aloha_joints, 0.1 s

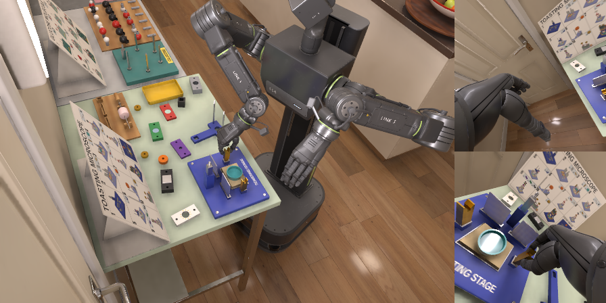R joints 130 4 -123 121 83 -71 133, 423 -3 77, -1 -1 -100, 93 -36 0, 6, tips 13 26 104, 13 51 105, 6 38 53, -8 36 47, -18 35 43. L joints 150 64 -118 111 97 -79 42, 470 281 296, 0 0 -100, -100 4 0, 81, tips 13 10 103, 18 -89 104, 3 -90 105, -11 -90 102, -24 -88 86. Torso joints 609. Base. Camera 1048 530 1046, -49 -42 -76, -70 71 6
[2.618, 1.118, -2.067, 1.943, 1.701, -1.371, 0.737, 1.00, 0.013, 0.010, 0.103, 0.018, -0.089, 0.104, 0.003, -0.090, 0.105, -0.011, -0.090, 0.102, -0.024, -0.088, 0.086, 2.265, 0.078, -2.148, 2.113, 1.443, -1.244, 2.316, 0.07, 0.013, 0.026, 0.104, 0.013, 0.051, 0.105, 0.006, 0.038, 0.053, -0.008, 0.036, 0.047, -0.018, 0.035, 0.043, 0.609, 0.000, 0.000, 0.000]

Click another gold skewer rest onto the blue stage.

[2.618, 1.118, -2.068, 1.943, 1.701, -1.371, 0.737, 1.00, 0.013, 0.010, 0.103, 0.018, -0.089, 0.104, 0.003, -0.090, 0.105, -0.011, -0.090, 0.102, -0.024, -0.088, 0.086, 2.261, 0.075, -2.151, 2.112, 1.439, -1.243, 2.320, 0.00, 0.014, 0.042, 0.099, 0.016, 0.035, 0.099, 0.006, 0.038, 0.053, -0.008, 0.035, 0.048, -0.018, 0.035, 0.043, 0.609, 0.000, 0.000, 0.000]
